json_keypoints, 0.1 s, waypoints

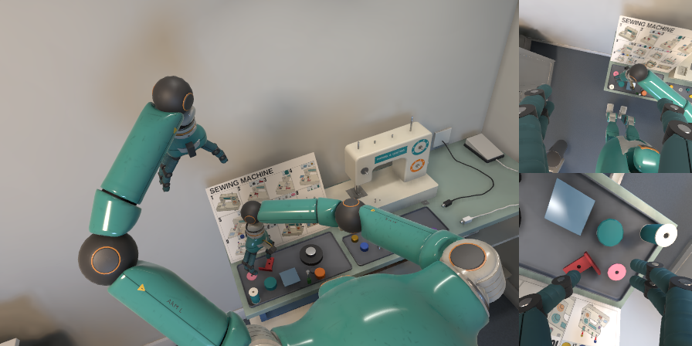R 490 135 82, -6 8 -99, -49 86 10, 62, tips 0 -40 145, 12 39 146, -12 39 146. L 423 231 602, 27 6 -96, 14 -99 -3, 126, tips 0 75 145, 12 -74 147, -12 -74 147. Base. Camera -270 200 1136, 75 -13 -65, -31 -94 -17
{"right": {"points": [497.0, 125.1, 201.1, 509.8, 99.8, 77.5, 469.5, 170.2, 85.9], "thumb": [0.0, -40.1, 145.0], "index": [11.5, 38.6, 146.4], "middle": [-11.5, 38.6, 146.4]}, "left": {"points": [389.9, 223.4, 717.2, 433.1, 158.7, 600.2, 412.2, 303.3, 603.8], "thumb": [0.0, 75.1, 145.4], "index": [11.5, -74.1, 146.5], "middle": [-11.5, -74.1, 146.5]}, "base": [0.0, 0.0, 0.000]}

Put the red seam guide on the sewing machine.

{"right": {"points": [498.7, 130.5, 196.2, 511.8, 105.2, 72.6, 472.2, 176.6, 81.0], "thumb": [0.0, -40.3, 144.9], "index": [11.5, 38.9, 146.4], "middle": [-11.5, 38.9, 146.4]}, "left": {"points": [390.4, 222.1, 717.0, 433.1, 157.1, 600.0, 412.2, 301.7, 603.3]}, "base": [0.2, 0.5, 0.001]}
